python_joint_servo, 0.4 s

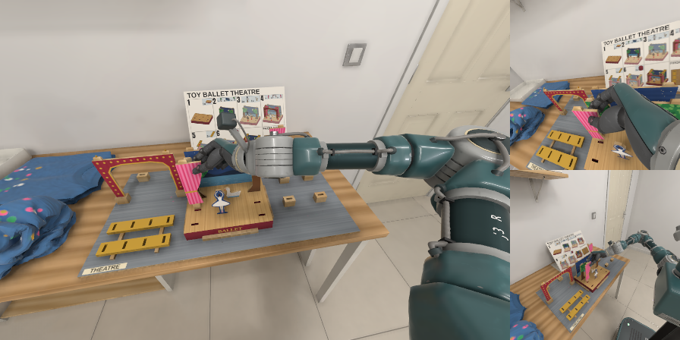R joints 103 56 -98 128 45 -41 125, 522 6 209, 17 80 -58, 98 -16 6, 1, tips 13 39 124, 24 55 126, 7 55 126, -10 43 56, -22 42 51. Torso joints 548. Base. Head -17 40. Camera 134 -28 500, 74 -22 -64, -29 -96 0
arm.servo_j([1.799, 0.974, -1.708, 2.233, 0.785, -0.712, 2.187])
arm.gripper.move(0.001)
arm.move_thumb(0.013, 0.039, 0.124)
arm.move_index(0.024, 0.055, 0.126)
arm.move_middle(0.007, 0.055, 0.126)
arm.move_ring(-0.010, 0.043, 0.056)
arm.move_little(-0.022, 0.042, 0.051)
torso.move(0.548)
base.move(0.000, 0.000, 0.000)
head.move(-0.296, 0.692)

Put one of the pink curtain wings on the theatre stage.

arm.servo_j([1.802, 0.958, -1.699, 2.241, 0.796, -0.774, 2.229])
arm.gripper.move(0.000)
arm.move_thumb(0.016, 0.053, 0.119)
arm.move_index(0.023, 0.050, 0.124)
arm.move_middle(0.006, 0.047, 0.121)
arm.move_ring(-0.010, 0.043, 0.055)
arm.move_little(-0.021, 0.041, 0.051)
head.move(-0.294, 0.692)
